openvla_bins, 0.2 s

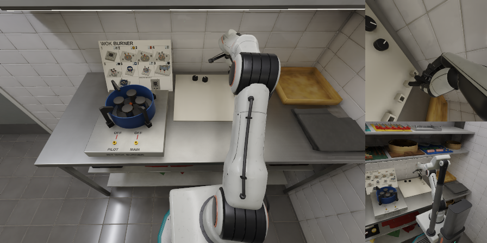R 325 -326 986, 50 53 69, 1 -80 60, 6, tips 21 52 177, 33 79 178, 9 79 178, -14 57 89, -30 56 80. Base. Camera 711, 0 -61 -80

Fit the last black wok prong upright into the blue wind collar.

128 128 128 128 128 128 0 128 128 128 128 128 128 128 127 128 128 128 126 128 128 127 128 128 128
